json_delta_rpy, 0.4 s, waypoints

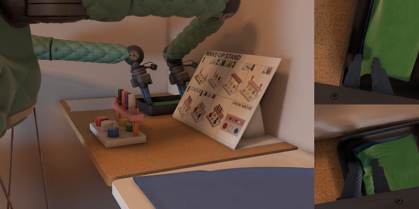R 915 -422 36, 4 -28 -96, -79 -60 14, 18. L 806 -274 36, 4 -29 -96, -79 -59 14, 18. Base. Camera -648 -635 354, 95 21 -22, 22 -98 0

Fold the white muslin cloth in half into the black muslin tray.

{"right": {"position": {"x": -7.0, "y": 12.2, "z": 54.5}, "rotation": {"roll": 1.9, "pitch": -2.2, "yaw": -0.1}, "grip": 0.22}, "left": {"position": {"x": -7.1, "y": 13.5, "z": 55.3}, "rotation": {"roll": 1.7, "pitch": -2.4, "yaw": 0.0}, "grip": 0.22}}
